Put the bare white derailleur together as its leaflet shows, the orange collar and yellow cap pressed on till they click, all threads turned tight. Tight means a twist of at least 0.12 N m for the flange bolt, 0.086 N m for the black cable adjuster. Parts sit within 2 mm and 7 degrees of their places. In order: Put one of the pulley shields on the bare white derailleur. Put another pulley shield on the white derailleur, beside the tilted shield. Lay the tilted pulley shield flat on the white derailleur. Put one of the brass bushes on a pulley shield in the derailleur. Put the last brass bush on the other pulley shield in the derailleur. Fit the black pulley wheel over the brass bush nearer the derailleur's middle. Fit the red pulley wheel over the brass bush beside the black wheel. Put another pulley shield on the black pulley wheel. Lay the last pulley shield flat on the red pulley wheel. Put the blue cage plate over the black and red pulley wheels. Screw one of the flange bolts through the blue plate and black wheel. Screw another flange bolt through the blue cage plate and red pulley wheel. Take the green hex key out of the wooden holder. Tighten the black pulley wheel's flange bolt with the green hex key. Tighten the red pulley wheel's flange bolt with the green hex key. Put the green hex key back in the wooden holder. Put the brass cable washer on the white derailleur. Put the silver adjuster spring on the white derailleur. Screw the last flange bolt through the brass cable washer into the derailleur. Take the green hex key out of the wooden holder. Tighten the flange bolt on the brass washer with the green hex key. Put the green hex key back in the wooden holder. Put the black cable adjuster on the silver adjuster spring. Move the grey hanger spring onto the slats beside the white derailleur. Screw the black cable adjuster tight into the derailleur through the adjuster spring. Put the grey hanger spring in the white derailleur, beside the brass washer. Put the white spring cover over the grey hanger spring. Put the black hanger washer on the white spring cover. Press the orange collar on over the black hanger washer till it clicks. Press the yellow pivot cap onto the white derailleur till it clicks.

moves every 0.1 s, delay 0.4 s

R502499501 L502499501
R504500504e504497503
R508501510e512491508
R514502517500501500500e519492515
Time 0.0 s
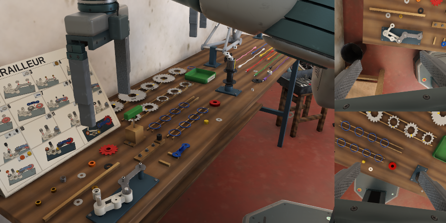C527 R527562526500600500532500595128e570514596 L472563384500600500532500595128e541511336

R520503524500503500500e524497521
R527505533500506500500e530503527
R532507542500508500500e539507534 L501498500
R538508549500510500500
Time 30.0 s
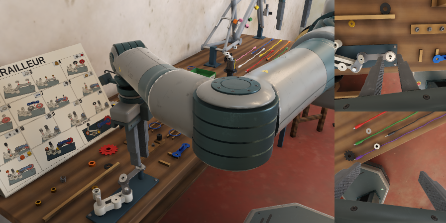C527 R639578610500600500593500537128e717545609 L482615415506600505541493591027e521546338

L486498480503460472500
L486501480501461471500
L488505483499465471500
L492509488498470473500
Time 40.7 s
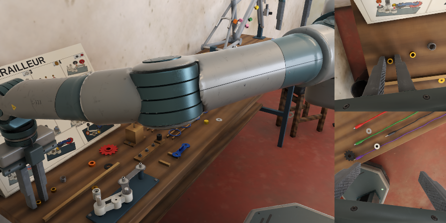C527 R639578610500600500593500537128e717545609 L423631393500600500556500583020e500545361

hold
L501499500
hold
hold
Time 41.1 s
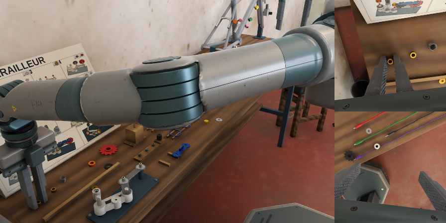C527 R639578610500600500593500537128e717545609 L423632393500600500556500583012e500545361

L501492500
L502485500
L507478501
L516475502
L529473504
L542472506
L553472508
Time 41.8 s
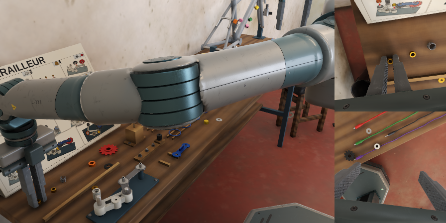C527 R639578610500600500593500537128e717545609 L423630393500600500556500583012e500545361

L561474508
L565478509
L567482510
L567488510
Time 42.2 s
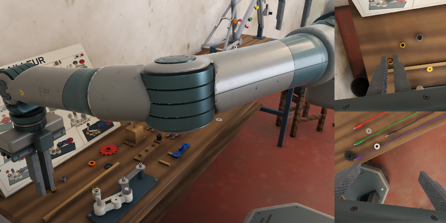C527 R639578610500600500593500537128e717545609 L433621395499600500556501583012e508543351

L565493509
L557501508
L546508506
L530512504
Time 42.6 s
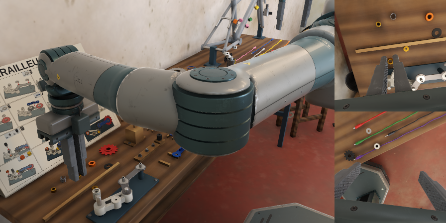C527 R639578610500600500593500537128e717545609 L450614398499600500556501583012e516544342

L516513502
L506510500
hold
L501501500
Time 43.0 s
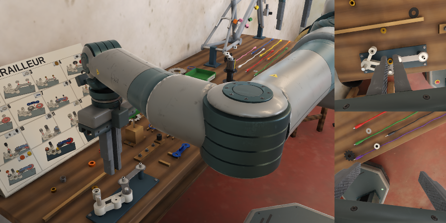C527 R639578610500600500593500537128e716545609 L469614401499600500556501583012e524546335

hold
hold
L501500500
L500501500
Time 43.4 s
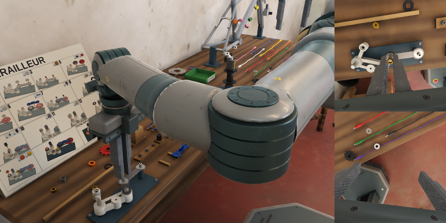C527 R639578610500600500593500537128e716545609 L473617402500600500556500583012e525547334

L500503500
L500504500
L501505500
L501506500
L501506500
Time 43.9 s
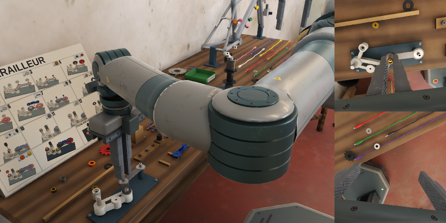C527 R639578610500600500593500537128e716545609 L473618402500600500556500583012e525547334

L501506499
L501504499
hold
hold
